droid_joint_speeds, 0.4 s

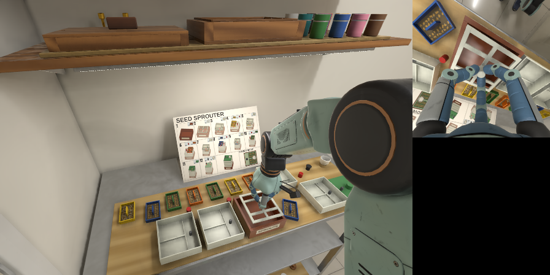R joints 16 14 111 3 45 -107, 414 -119 104, 2 -1 -100, 2 100 -1, 10, tips 0 -12 146, 11 7 146, -13 7 146. Torso joints 235. Base. Head -16 34. Camera 60 186 662, 80 -23 -56, -28 -96 0

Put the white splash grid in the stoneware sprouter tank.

[-0.02, 0.12, 0.05, 0.01, -0.18, -0.04, 1.00, 0.000, 0.000, 0.000, 0.000, 0.000, 0.000, 0.000, 0.000, 0.000, 0.000, 0.000, 0.000, 0.000, 0.00, 0.00]
